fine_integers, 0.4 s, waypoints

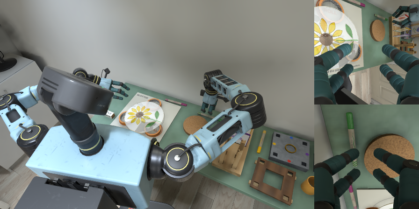R 537 -331 112, 1 0 -100, -95 32 -1, 20, tips 19 -18 131, 19 18 131, -19 18 131, -19 -19 131. L 471 98 253, 21 -73 -65, -26 -68 69, 44, tips 18 30 131, 19 -30 131, -19 -30 131, -19 30 131. Base. Camera -179 -281 923, 65 21 -73, 20 -97 -10
53699,-33070,11230,-18260,25408,-113,2021,1851,-1831,13074,1857,1810,13102,-1857,1818,13076,-1857,-1851,13093,47135,9836,25330,22948,-2000,3811,4405,1822,3011,13072,1857,-3015,13084,-1857,-2997,13112,-1857,2985,13105,0,0,0

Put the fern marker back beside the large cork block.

51852,-32096,13861,-18307,25466,25,2073,1851,-1777,13094,1857,1799,13088,-1857,1842,13117,-1857,-1890,13087,47179,9841,25318,22954,-1993,3812,4456,1817,3016,13067,1857,-3077,13059,-1857,-2963,13122,-1857,2962,13114,21,6,-2
